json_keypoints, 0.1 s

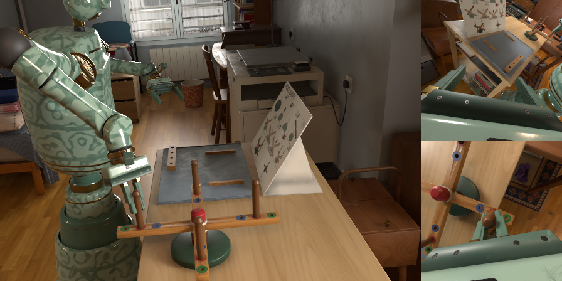R 229 -561 929, 17 -29 -94, -86 -50 0, 16. L 355 307 947, 41 -78 -47, -85 -51 11, 110. Base. Camera 320 -1533 1486, 10 92 -38, 99 -13 -6
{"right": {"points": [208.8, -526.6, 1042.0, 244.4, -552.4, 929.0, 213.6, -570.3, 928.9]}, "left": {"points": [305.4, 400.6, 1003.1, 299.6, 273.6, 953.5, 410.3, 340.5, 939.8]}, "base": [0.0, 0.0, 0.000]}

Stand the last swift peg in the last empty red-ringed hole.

{"right": {"points": [208.8, -526.4, 1042.0, 237.9, -556.1, 929.0, 220.6, -566.1, 928.9]}, "left": {"points": [305.6, 400.8, 1002.9, 299.9, 273.8, 953.4, 410.5, 340.7, 939.7]}}
